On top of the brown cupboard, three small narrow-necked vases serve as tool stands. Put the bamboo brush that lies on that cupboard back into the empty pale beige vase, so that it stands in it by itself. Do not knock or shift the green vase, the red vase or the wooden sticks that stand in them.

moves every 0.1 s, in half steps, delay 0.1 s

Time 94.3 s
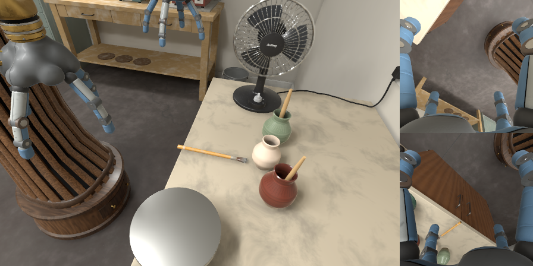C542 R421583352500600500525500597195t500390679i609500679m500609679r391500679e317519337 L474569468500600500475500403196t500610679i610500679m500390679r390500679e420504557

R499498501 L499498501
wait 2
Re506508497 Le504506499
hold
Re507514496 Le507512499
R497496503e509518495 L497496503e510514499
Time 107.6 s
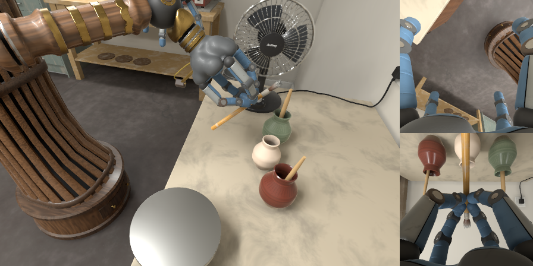C542 R530574368576562480560445558007t500487677i515501677m501514678r487499677e385535330 L474569468500600500475500403196t500610679i610500679m500390679r390500679e436538556

R533458491490500463500
R534466493491500462500e494532522
R534474493491500462500
R531484492490500463500t501510494m494482489r518506489
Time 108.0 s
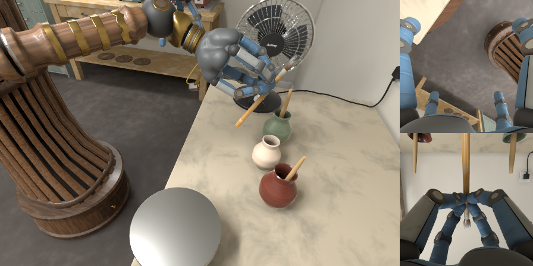C542 R538564366590537477543434562007t500487677i515501677m501514678r487499677e382541332 L474569468500600500475500403196t500610679i610500679m500390679r390500679e436538556

R530492494490500466500
R531506492492500471500
R531516492495500480500
R524522494
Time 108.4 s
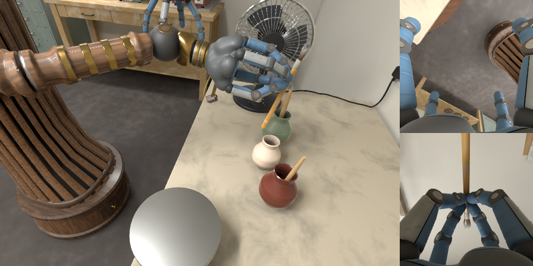C542 R546561364596513475527430566007t500487677i515501677m501514678r487499677e382549340 L474569468500600500475500403196t500610679i610500679m500390679r390500679e436538556

R516522496t501510494r518507489
R506514497
hold
hold
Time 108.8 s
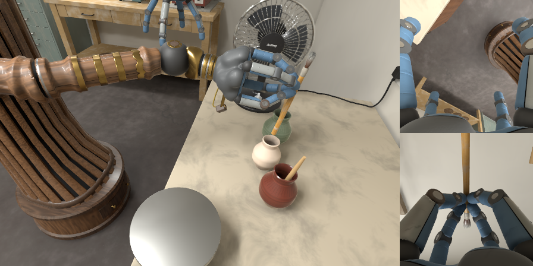C542 R550565363596509475524430567007t500487677i515501677m501514678r487499678e383552345 L474569468500600500475500403196t500610679i610500679m500390679r390500679e436538557

hold
R499506499t501509494m493481488r518508488e510496505
R500514497e510498507
R500528497503500500500e508506514
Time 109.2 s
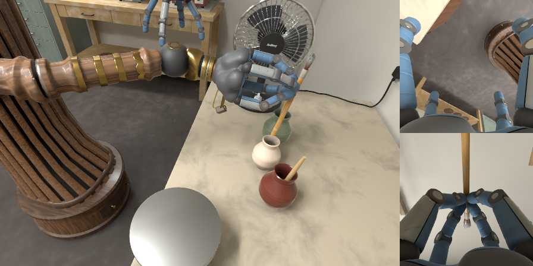C542 R550566363596509475524430567007t500487676i515501677m501514678r487499678e384551345 L474569468500600500475500403196t500610679i610500679m500390679r390500679e436538557

R499542499t500510494i482499489m499481488r518501488e505512520
R497556500e503516527
R497564500e505518531
R497570500e506518536
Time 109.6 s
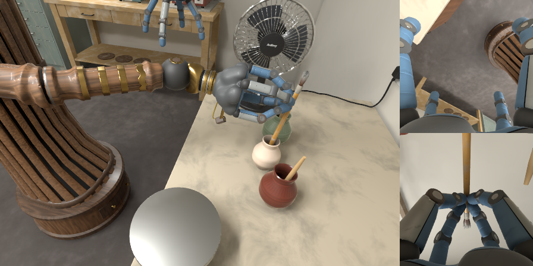C542 R550577363596510475524429566006t500487676i514502677m503513677r488498677e383554348 L474569468500600500475500403196t500610679i610500679m500390679r390500679e436538557

R497566500e507516534
R494554500i482497489m496482489r517503489e510510529
R496538501
R496522498
